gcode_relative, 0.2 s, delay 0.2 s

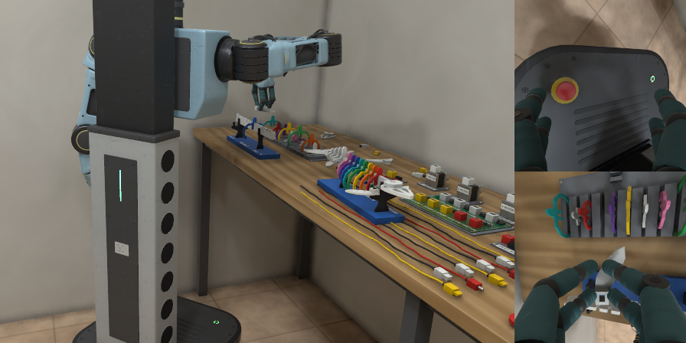R 533 -60 905, 32 9 -94, -62 -74 -28, 3, tips 18 -10 131, 19 10 131, -19 16 131, -19 -12 131. L 126 108 345, 19 -50 -85, -5 -87 50, 112, tips 19 66 131, 19 -66 131, -19 -66 131, -19 66 131. Base. Camera -1116 -833 1173, 87 41 -27, 44 -90 5

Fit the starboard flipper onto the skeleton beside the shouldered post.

T1 G91 G1 X0.8 Y3.9 Z-13.6 A0.0 B0.0 C0.0 S3.1
